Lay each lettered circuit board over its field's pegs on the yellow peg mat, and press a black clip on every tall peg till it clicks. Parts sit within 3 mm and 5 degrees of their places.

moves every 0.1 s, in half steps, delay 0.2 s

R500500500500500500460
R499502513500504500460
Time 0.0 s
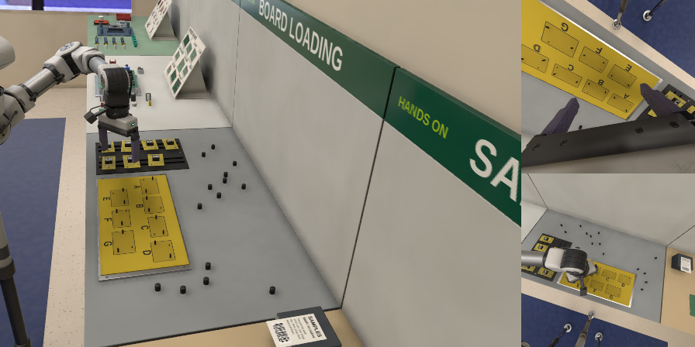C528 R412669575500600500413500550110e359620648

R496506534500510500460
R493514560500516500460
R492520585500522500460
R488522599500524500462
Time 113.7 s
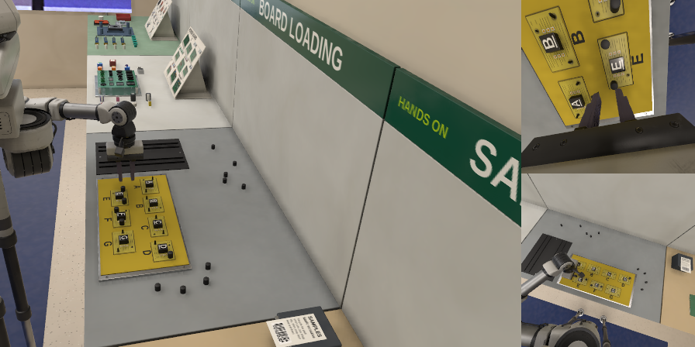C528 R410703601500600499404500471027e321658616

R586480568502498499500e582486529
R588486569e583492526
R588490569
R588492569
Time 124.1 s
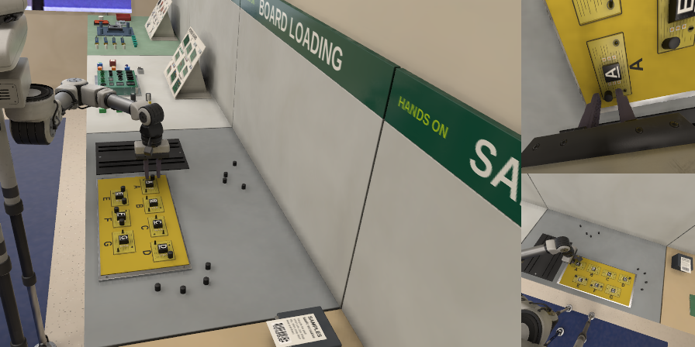C528 R426712619500600500404500471028e350657667

R514466508
R539468524
R564478540
R579484549
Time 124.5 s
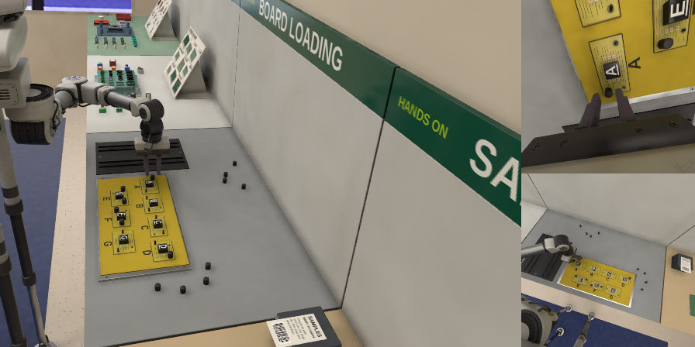C528 R427707620500600500404500471028e351655667

R587490555
R590492556
R590496558
R590498558
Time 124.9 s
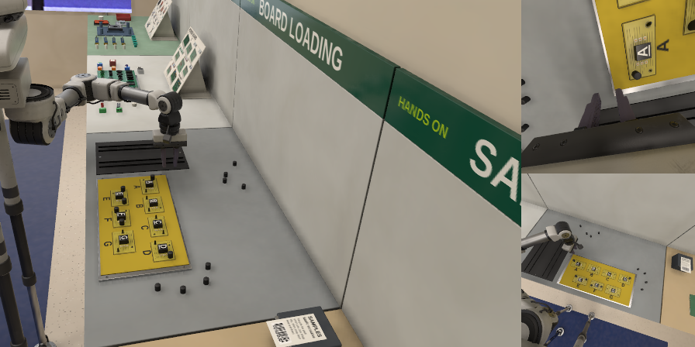C528 R442704629499600500404499471028e360652667

R590500558e563502487
R590502556501500497500e566504481
R590504556e569502478
R590504558
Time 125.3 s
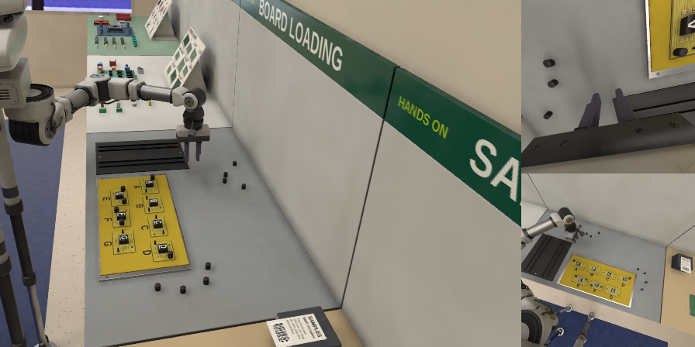C528 R460703641499600500404499471028e374650664

R590506558
R590510556
R584514552
R573516545
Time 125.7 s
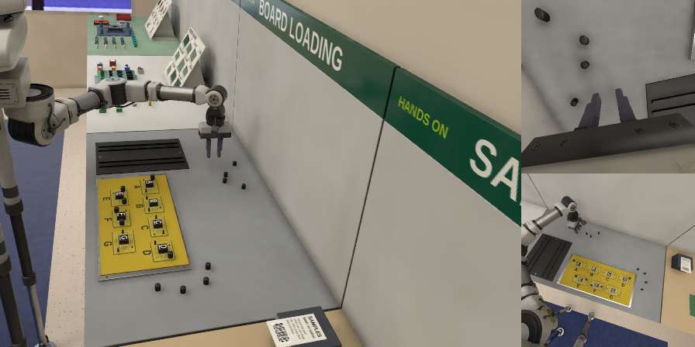C528 R478704653499600500404499471028e389650659

R556516534
R537518524
R521514516
R509508507
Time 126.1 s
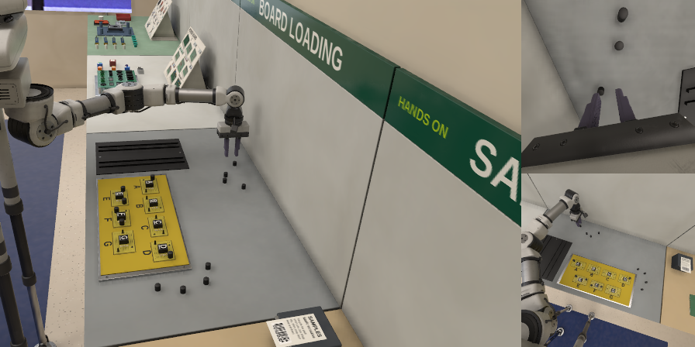C528 R493707662499600500404499471028e404650649

hold
hold
hold
hold
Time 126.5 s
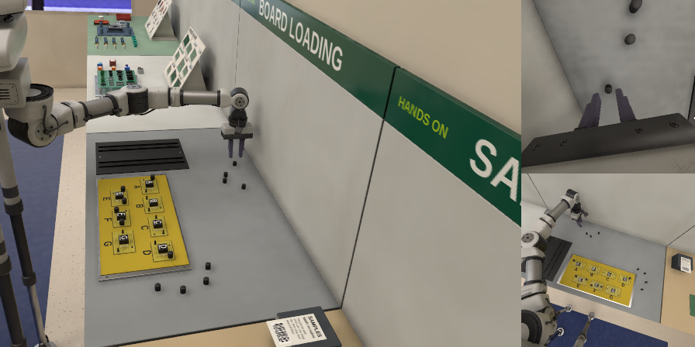C528 R496708664500600500404500471028e408651647

R498520501e501518502
R498538501
R500542500
R502526499
R499516498
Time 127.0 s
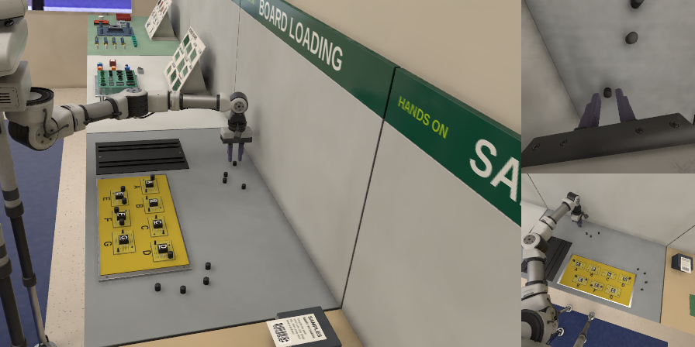C528 R496713664500600500404500471028e407654647

hold
hold
hold
R500500500500500500473
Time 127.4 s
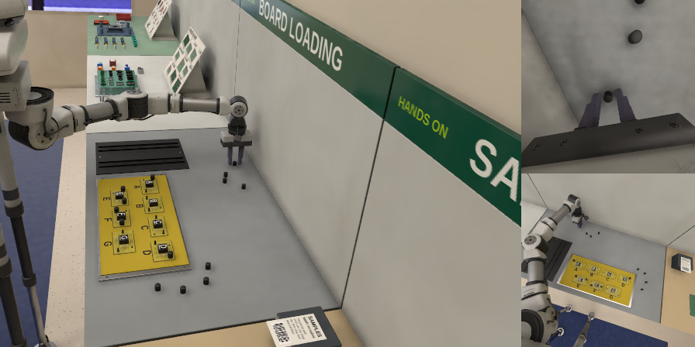C528 R496716664500600501404500471028e407656647

hold
hold
hold
hold
hold
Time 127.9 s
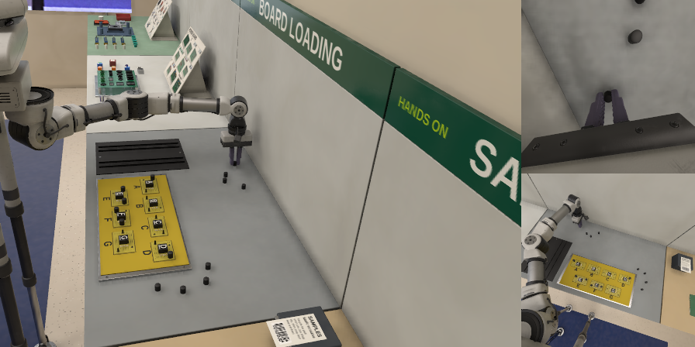C528 R496716664500600501404500471014e407656647

R500498500
R500482500
R497466497
R480454482
R461452466
R439458446
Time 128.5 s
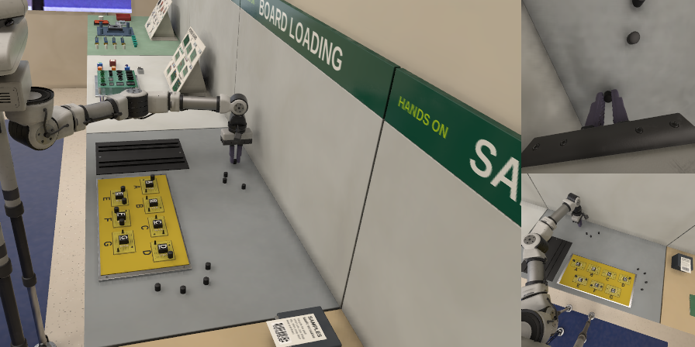C528 R496713664500600500404500471014e407654647

R426468434498500501500
R419478428
R418484426
R416488425
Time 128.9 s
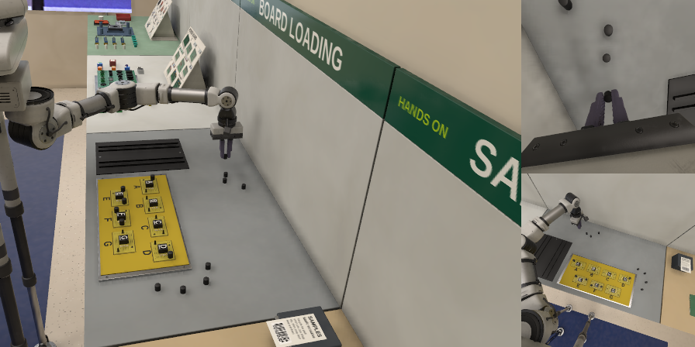C528 R485705654501600501404501471014e394651656

R415490423e445508523
R416492425e450510519
R418496424e452502514
R418498424e457498512
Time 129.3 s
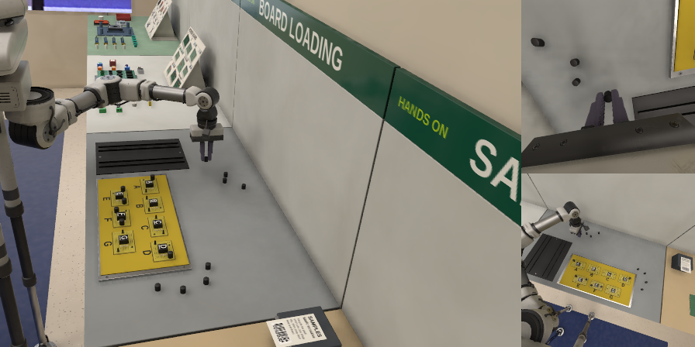C528 R468702639501600501404501471014e381650662

R415500423e459506511
R418498424e465502509
R415504423
R418508424
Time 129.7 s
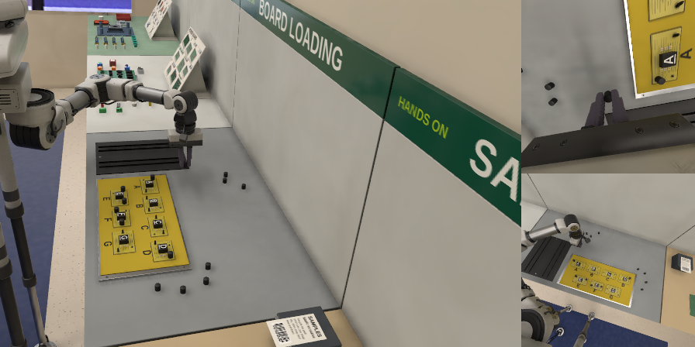C528 R451701623501600500404501471014e371651665

R418508426
R428510433
R438512444
R457514461
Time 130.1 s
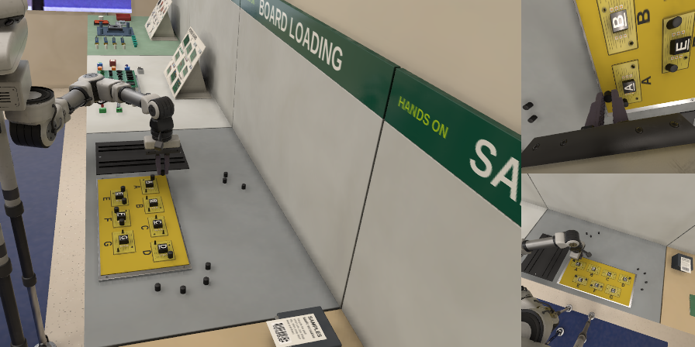C528 R435702608501600500404501471014e366651666

R473514474
R487508488
R496504495
hold
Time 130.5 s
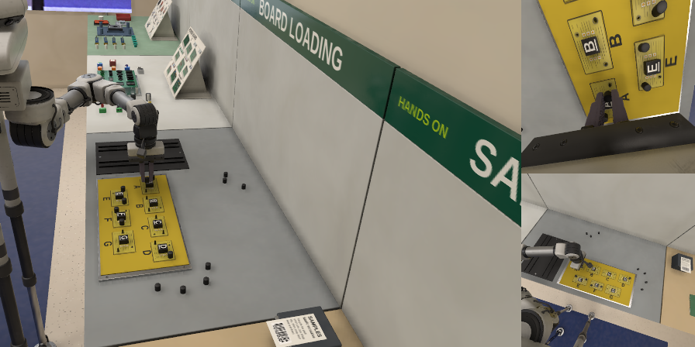C528 R425704599500600500404500471014e365652666

hold
hold
R502514499
R502528499
R502534499
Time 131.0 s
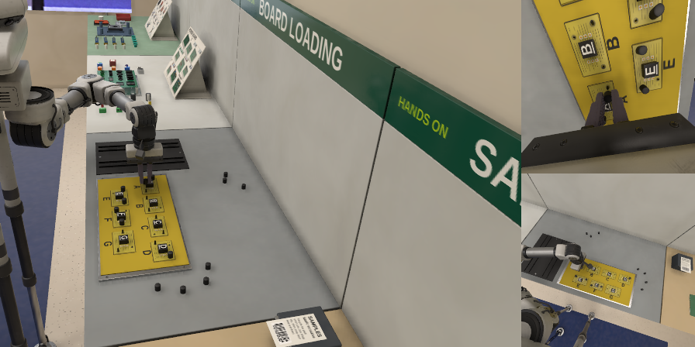C528 R424705599500600500404500471014e365652666

R500530500
R500528500e501522497
R500526500
R500518500
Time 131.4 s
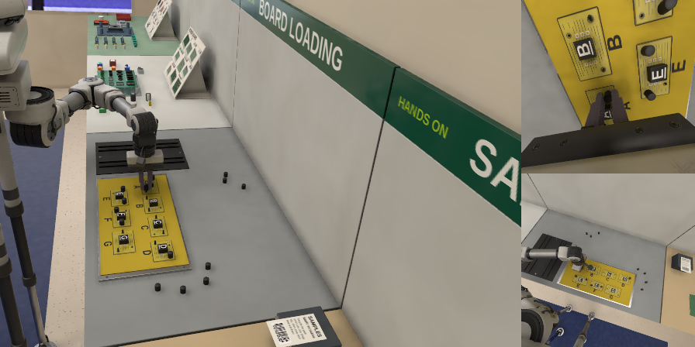C528 R425711599500600500404500471014e365655666

R500512500
R500504500
R500496500
R500494500
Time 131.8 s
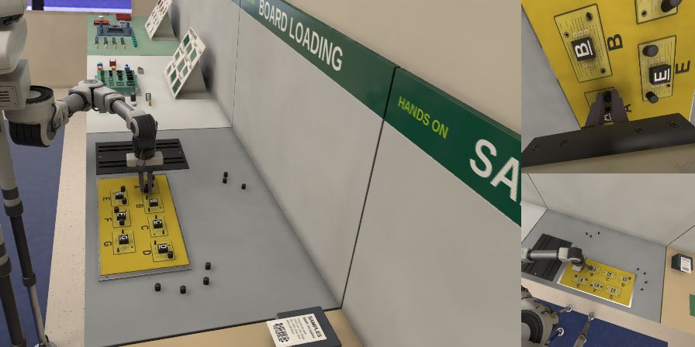C528 R425713599501600500404500471014e365657666

hold
hold
R500494500500500500513
hold
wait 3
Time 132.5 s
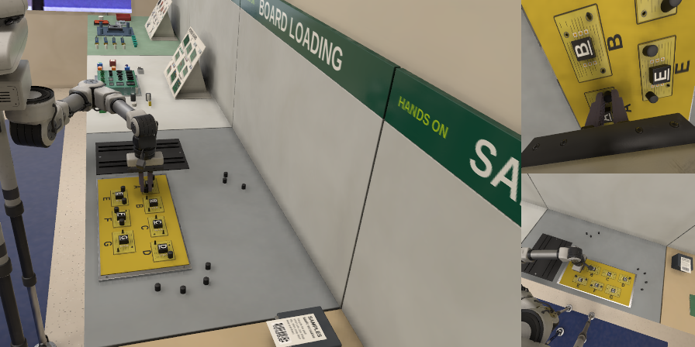C528 R425713599500600500404500471014e365657666

hold
R500492500
R500474500
R514464510
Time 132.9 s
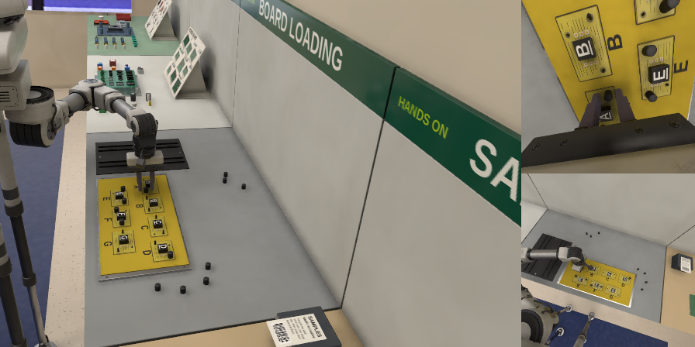C528 R425712599500600500404500471027e365656666

R540468526
R566478543
R585484553
R591490559
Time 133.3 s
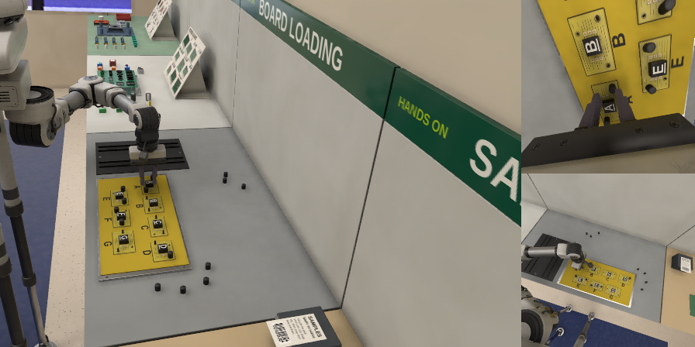C528 R428706601500600500404500471027e366653666

R594494563
R594498563e544500487
R594498563e546506487
R594500563
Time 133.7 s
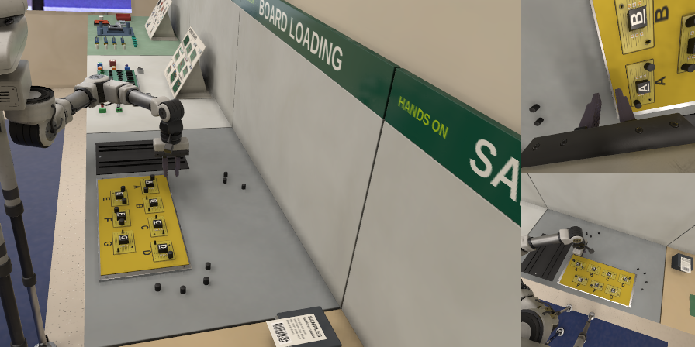C528 R446704613500600500404499471027e373651665

R594504563
R596508562
R596510562
R588512556
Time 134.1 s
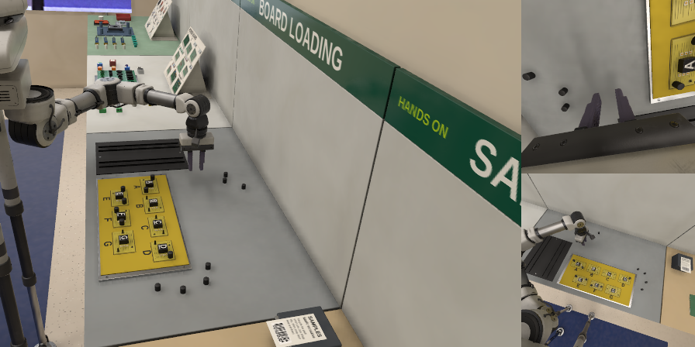C528 R465704626499600499404499471027e383651661

R577514550
R559516537
R540518526
R521516516
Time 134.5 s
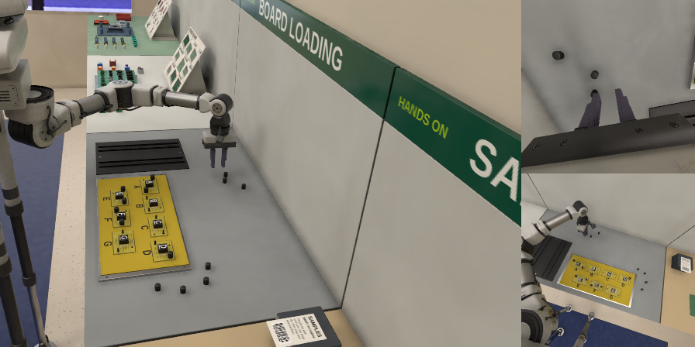C528 R483706637499600499404499471027e395651655

R509508507
hold
hold
hold
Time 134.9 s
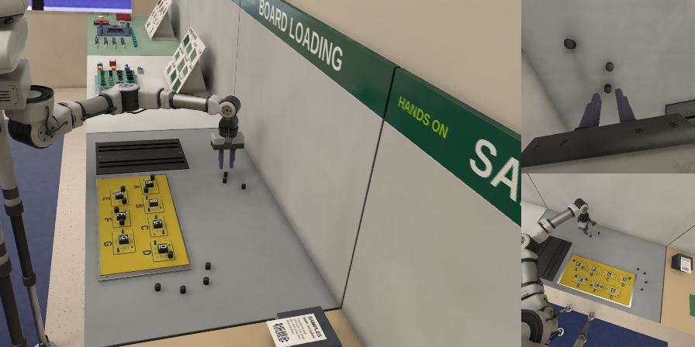C528 R489709641500600500404500471027e399652653

hold
R499518498
R501536497
R499542498
R500532500
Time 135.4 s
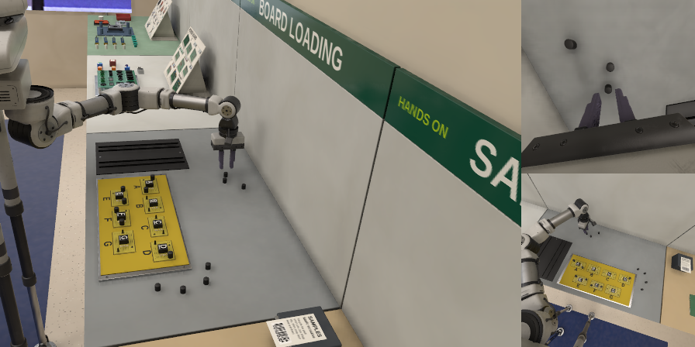C528 R489709641500600500404500471027e399653653

R500518500
hold
hold
hold
